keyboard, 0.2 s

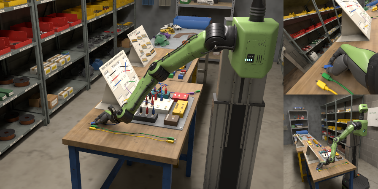R -245 864 1601, -82 58 -1, -3 -1 100, 0, tips 16 35 124, 19 57 126, 7 44 70, -10 41 63. Base. Camera 1676, 0 40 92, 100 -1 0

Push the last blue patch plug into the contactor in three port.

> r2 j1 x1 middle 0 0 -2 ring 0 0 -2
